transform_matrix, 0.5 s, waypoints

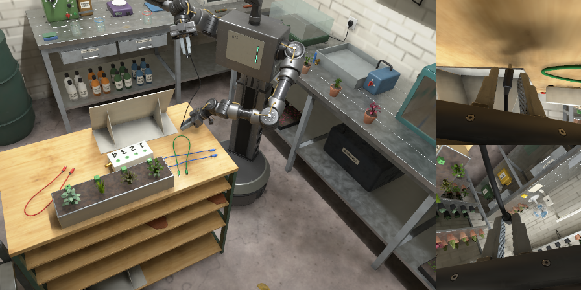R 585 -68 529, 55 57 -61, -54 80 25, 12. L 517 -133 26, 47 -62 -63, 83 55 8, 28. Base. Camera 1676 671 1257, -64 -32 -69, -51 86 7
right matrix: -0.633 -0.543 0.551 0.585 -0.194 0.801 0.567 -0.068 -0.749 0.252 -0.613 0.529; gripper: 0.012
left matrix: -0.294 0.834 0.467 0.517 0.560 0.546 -0.623 -0.133 -0.775 0.078 -0.628 0.026; gripper: 0.028
base: 0.000 0.000 0.000

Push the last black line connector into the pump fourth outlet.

right matrix: -0.634 -0.544 0.550 0.585 -0.195 0.801 0.567 -0.067 -0.749 0.252 -0.613 0.529; gripper: 0.000
left matrix: -0.288 0.833 0.473 0.518 0.561 0.547 -0.621 -0.135 -0.776 0.086 -0.625 0.026; gripper: 0.000
